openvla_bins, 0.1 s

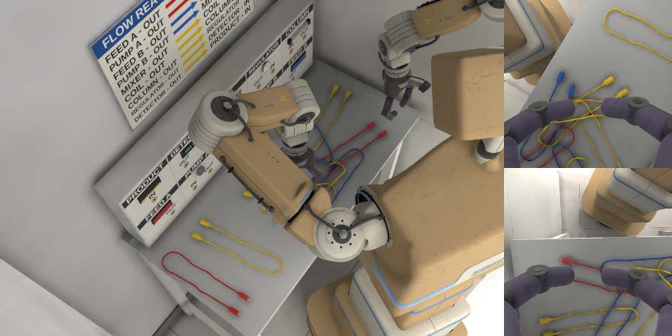R 393 -152 1394, 24 60 76, -66 68 -32, 22, tips 0 -20 130, 0 19 131. L 110 51 1304, 8 66 75, -100 2 9, 22, tips 0 20 130, 0 -19 130. Base. Camera 1390, -9 -50 -86

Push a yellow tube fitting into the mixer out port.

128 128 128 128 128 128 45 128 128 128 128 128 128 128 128 128 128 128 128 44 128 128 128 128 128 128 130 127 122
